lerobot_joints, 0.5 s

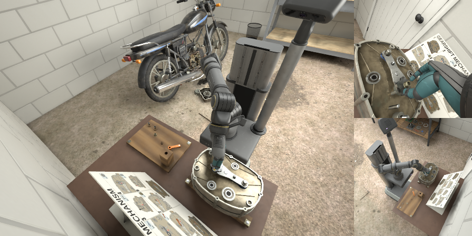R joints -76 -37 -43 117 -36 54 20, 400 103 143, 5 2 -100, 92 38 5, 14, tips 12 21 105, 13 57 105, 5 36 62. Torso joints 351. Base. Camera 700 189 695, -52 -44 -73, -60 79 -6
{"j1.pos": -75.8, "j2.pos": -36.5, "j3.pos": -42.6, "j4.pos": 116.5, "j5.pos": -36.1, "j6.pos": 53.7, "j7.pos": 19.9, "grip.pos": 17, "thumb_x.pos": 12.3, "thumb_y.pos": 20.6, "thumb_z.pos": 104.6, "index_x.pos": 12.7, "index_y.pos": 57.5, "index_z.pos": 105.3, "middle_x.pos": 5.4, "middle_y.pos": 36.1, "middle_z.pos": 62.4, "t1.pos": 351.1, "forward.pos": 0.0, "left.pos": 0.0, "turn_left.pos": 0.0}

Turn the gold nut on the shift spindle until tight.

{"j1.pos": -113.2, "j2.pos": -59.1, "j3.pos": -64.7, "j4.pos": 96.0, "j5.pos": -28.0, "j6.pos": 78.1, "j7.pos": -41.4, "grip.pos": 11, "thumb_x.pos": 12.3, "thumb_y.pos": 25.1, "thumb_z.pos": 104.6, "index_x.pos": 12.7, "index_y.pos": 53.4, "index_z.pos": 105.3, "middle_x.pos": 5.3, "middle_y.pos": 36.2, "middle_z.pos": 62.7, "t1.pos": 351.9, "forward.pos": -0.1, "left.pos": -0.1, "turn_left.pos": 0.0}
